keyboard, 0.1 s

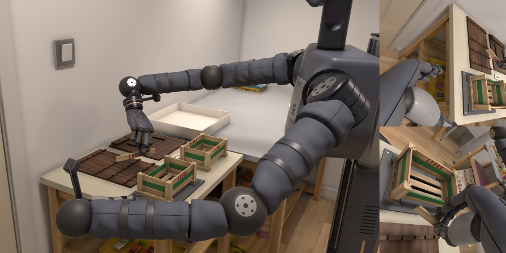R -138 509 1160, -11 98 -15, 59 -6 -81, 0, tips 15 40 124, 23 55 125, 6 55 125, -10 42 56, -22 41 51. L -163 497 812, 59 26 77, 77 -49 -42, 96, tips 15 12 123, 21 -106 124, 4 -106 125, -13 -107 122, -28 -104 102. Camera 609, 1 34 94, 100 -4 0

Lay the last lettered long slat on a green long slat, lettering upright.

R> d12 r2 s7 q6 x1
